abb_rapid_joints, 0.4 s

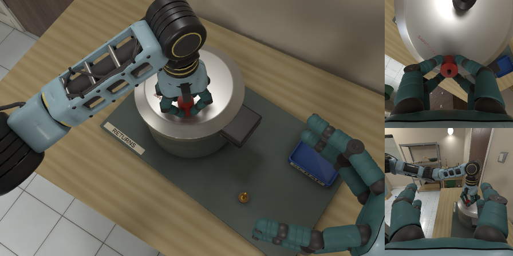R joints 34 19 -1 101 -74 89 -133, 475 -90 436, -1 100 -7, 100 1 -4, 112, tips 19 -66 131, 19 66 131, -19 66 131, -19 -66 131. L joints 65 12 -45 60 47 -107 164, 591 135 212, 0 0 -100, 67 -74 0, 18, tips 19 17 131, 19 -17 131, -19 -12 131, -19 12 131. Torso joints 794. Base. Camera 344 -61 807, 32 24 -92, 52 -86 -5
T_ROB_R: MoveAbsJ [33.5,19.0,-0.9,101.5,-74.1,88.6,-133.5], vmax, fine, tool0;
T_ROB_R: g_MoveTo 111.7;
T_ROB_R: Set_thumb [18.6,-65.9,131.2];
T_ROB_R: Set_index [18.6,65.7,131.2];
T_ROB_R: Set_middle [-18.6,65.7,131.2];
T_ROB_R: Set_ring [-18.6,-65.7,131.2];
T_ROB_L: MoveAbsJ [64.8,11.9,-45.2,60.3,47.4,-107.0,163.7], vmax, fine, tool0;
T_ROB_L: g_MoveTo 17.9;
T_ROB_L: Set_thumb [19.3,17.2,130.6];
T_ROB_L: Set_index [18.6,-16.9,130.9];
T_ROB_L: Set_middle [-18.6,-12.3,130.8];
T_ROB_L: Set_ring [-18.6,12.3,131.3];
Set_torso [793.6];
Set_base [0.0,0.0,0.0];

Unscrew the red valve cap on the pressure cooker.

T_ROB_L: g_MoveTo 8.6;
T_ROB_L: Set_thumb [18.3,11.9,130.6];
T_ROB_L: Set_index [18.6,-12.4,130.7];
T_ROB_L: Set_middle [-18.6,-9.6,130.7];
T_ROB_L: Set_ring [-18.6,9.1,130.7];
